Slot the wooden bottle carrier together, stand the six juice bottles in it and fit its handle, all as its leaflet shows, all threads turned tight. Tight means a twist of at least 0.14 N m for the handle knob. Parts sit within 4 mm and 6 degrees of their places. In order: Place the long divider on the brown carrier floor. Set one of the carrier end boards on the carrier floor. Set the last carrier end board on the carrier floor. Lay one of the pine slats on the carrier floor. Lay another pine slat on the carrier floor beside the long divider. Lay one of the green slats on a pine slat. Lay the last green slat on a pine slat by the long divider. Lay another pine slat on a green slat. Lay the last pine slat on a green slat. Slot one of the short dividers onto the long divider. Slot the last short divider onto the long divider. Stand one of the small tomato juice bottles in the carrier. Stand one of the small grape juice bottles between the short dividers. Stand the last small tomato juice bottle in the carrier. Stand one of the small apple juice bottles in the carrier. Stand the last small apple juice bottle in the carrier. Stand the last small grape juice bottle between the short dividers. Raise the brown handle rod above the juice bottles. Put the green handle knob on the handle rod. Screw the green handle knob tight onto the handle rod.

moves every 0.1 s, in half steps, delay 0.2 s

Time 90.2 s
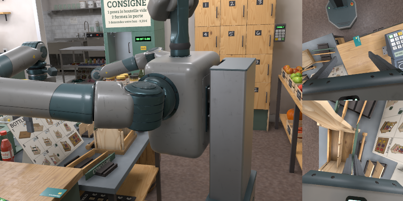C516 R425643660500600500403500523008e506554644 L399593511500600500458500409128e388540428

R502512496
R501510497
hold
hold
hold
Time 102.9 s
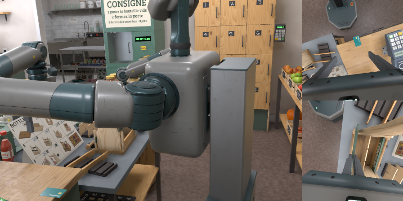C516 R459643652500600500403500523008e540549651 L399593511500600500458500409128e388540428

R501512497
R501510497
hold
hold
hold
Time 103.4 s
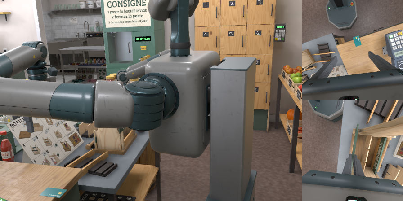C516 R459646652500600500403500523008e540550651 L399593511500600500458500409128e388540428

hold
R501508497
R501520497
R501536497
R501546497499500503500
R501554497
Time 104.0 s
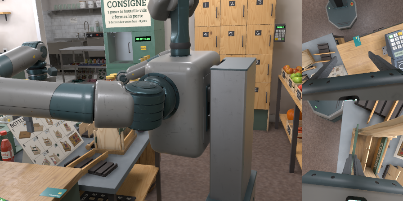C516 R459648651500600500403500523008e539551651 L399593511500600500458500409128e388540428

R502554499
R502550499
R501540497
R501526497
hold
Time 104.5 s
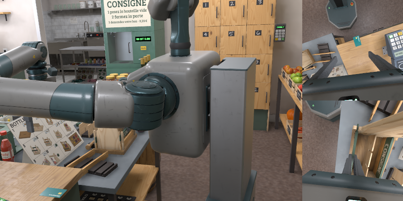C516 R459659652499600499403499523008e537555650 L399593511500600500458500409128e388540428

hold
hold
R501498497500500500522
hold
hold
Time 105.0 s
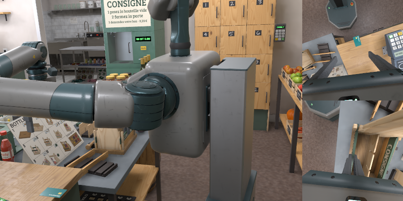C516 R459661652499600499403499523008e536556650 L399593511500600500458500409128e388540428

hold
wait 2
R501480497
R501462497500500500504e498482501 Le499504503
R489436497
R475420494500502500500
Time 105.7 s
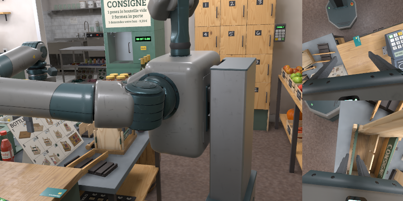C516 R459661652499600499403499523030e537555650 L399593511500600500458500409128e388540428

R448408491500506500500
R419406490502508499500
R395416488502510499500
R378430487502508499500e379468477
R370448485500508500500
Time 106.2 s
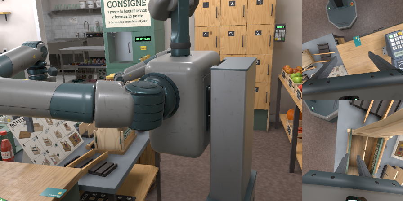C516 R450645651499600499403499526034e530549650 L400593511500600500458500409128e388540428

R364458483500508500500
R361466478500508500500
R365472469500508500500
R380486444
R399502416501506502500
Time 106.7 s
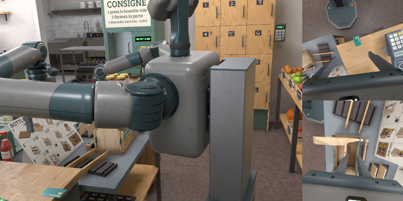C516 R424636648500600499405500532034e504546642 L399593511500600500458500409128e388540428

R424524392503506501500
R442542381503508501500e426516458
R463558375501508502500e433522463
R474566375501508502500e444524466
R483572375501508502500e450530467
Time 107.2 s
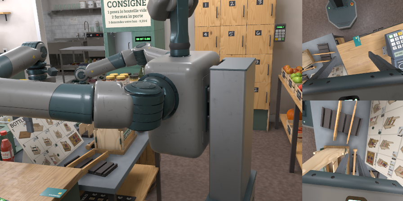C516 R406639631500600500407500536034e487548634 L399593511500600500458500409128e388540428

R489574376500510500500e448532464
R492576377500510500500
R493576383500510500500
R495570410
R498558443498504501500
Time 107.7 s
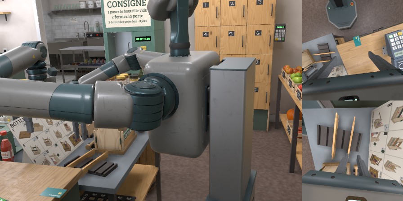C516 R403654607500600501409500542034e477553627 L399593511500600500458500409128e388540428

R500538472
hold
hold
hold
hold
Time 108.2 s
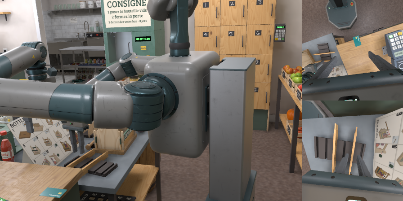C516 R402663598500600500410500544034e474558624 L399593511500600500458500409128e388540428

hold
hold
R503500501
hold
hold
R503498501
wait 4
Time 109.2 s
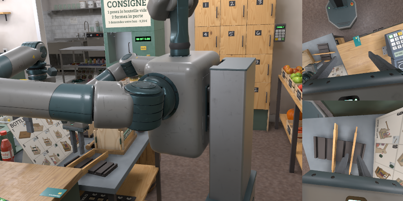C516 R402664598500600500410500544034e474558625 L399593511500600500458500409128e388540428

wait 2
R503512498
R503528498
R503546498
R502556499
R502550499
R503538498
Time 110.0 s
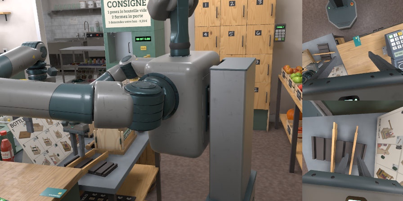C516 R402669598500600500410500544034e474562624 L399593511500600500458500409128e388540428

R502520499
hold
hold
hold
R502498499500500500466
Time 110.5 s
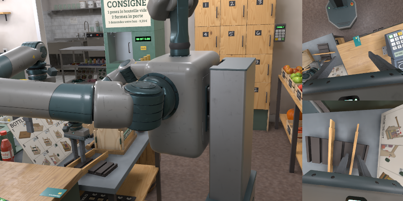C516 R402675598500600500410500544034e473566623 L399593511500600500458500409128e388540428

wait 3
R502498499
hold
hold
R502486499
R502470499
R502446499
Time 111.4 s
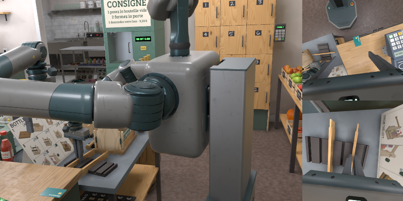C516 R402675598500600500410500544008e473566623 L399593511500600500458500409128e388540428

R502426499
R502400499e505438509
R502378499
R503364501
R506360506
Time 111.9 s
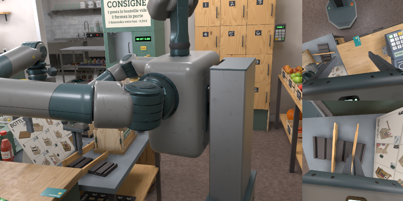C516 R402660598500600500410500544008e475556625 L399593511500600500458500409128e388540428

R512364523502498499500
R519374547502496499500
R529400576502492499500 L502498499
R537428601499490498500
R544460620499488498500
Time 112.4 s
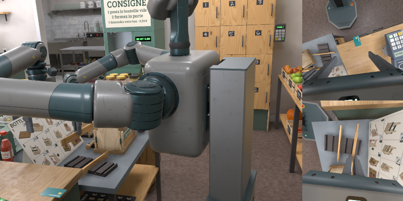C516 R404635604499600501409499542008e482542630 L399593511500600500458500409128e388540428

R545478629500486500500e559502537
R545490634500486500500e557506533
R547494633502486499500e554506528
R547496633502486499500
R548498634502486499500
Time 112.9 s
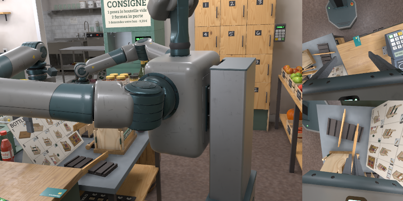C516 R412630629500600499406500534008e495541638 L399593511500600500458500409128e388540428

R548498634503486501500
R545502629501488502500
R540528606501490502500
R536556576502492499500
R527568542
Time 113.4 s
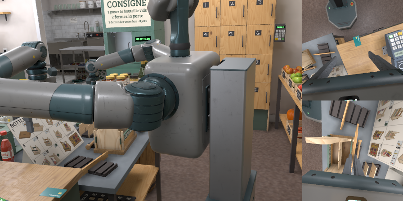C516 R421631654500600499403500526008e504545642 L399593511500600500458500409128e388540428

R520560518
R512538504
R508518498
hold
hold
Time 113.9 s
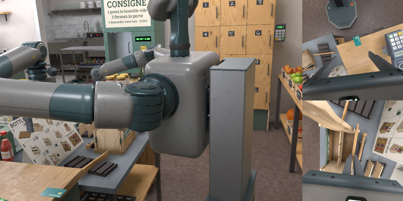C516 R425641660500600500403500523008e506551643 L399593511500600500458500409128e388540428

hold
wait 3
R501496495
hold
hold
hold
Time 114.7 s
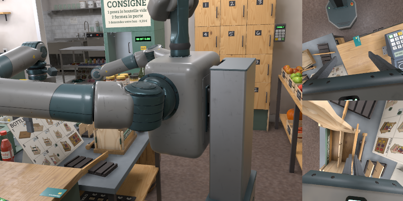C516 R425642660500600500403500523008e506551643 L399593511500600500458500409128e388540428

R501496497
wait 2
R501498497
R502504499498500501500
R500508500
R500512500e492508495
R501512497e490502495
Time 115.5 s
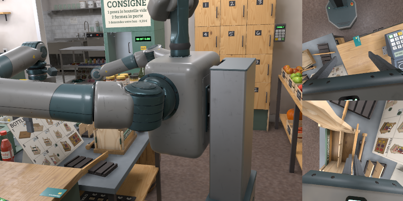C516 R425642660500600500403500523008e506551643 L399593511500600500458500409128e388540428

R501512497
R501512497501500502500
R501510497
R502508496
hold
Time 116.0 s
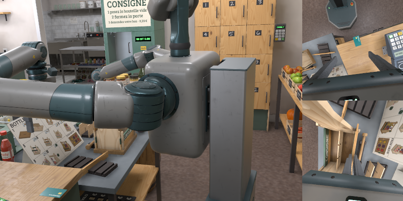C516 R424645660500600500403500523008e505552643 L399593511500600500458500409128e388540428

hold
hold
R502498499
R502510499
R502524499499500498500
R501536497
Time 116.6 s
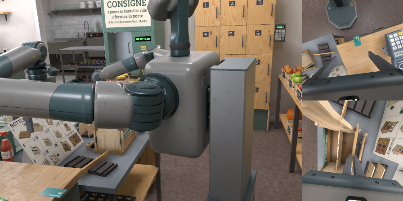C516 R425646660499600500403499523008e505552643 L399593511500600500458500409128e388540428

R501540497
R501530497
hold
hold
R502498496
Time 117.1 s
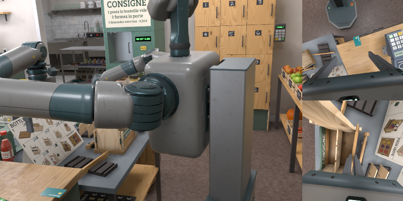C516 R424653660500600499403500523008e503556642 L399593511500600500458500409128e388540428

hold
hold
R501498497500500500522
hold
hold
hold
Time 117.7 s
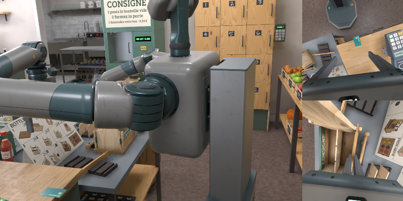C516 R425653660500600500403500523022e503556642 L399593511500600500458500409128e388540428

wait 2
R502480496
R502460496500500500504
R502430499500502500500
R500408496
R493388485500506500500
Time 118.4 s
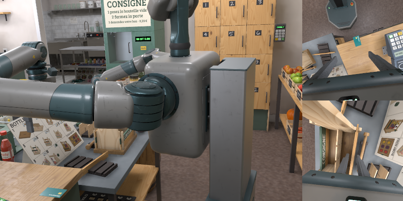C516 R425650660500600499403500523034e504554643 L399593511500600500458500409128e388540428

R487386466500508500500
R470410434500510500500e476452487
R453444402500510500500
R440476380500510500500
R438494369500508500500
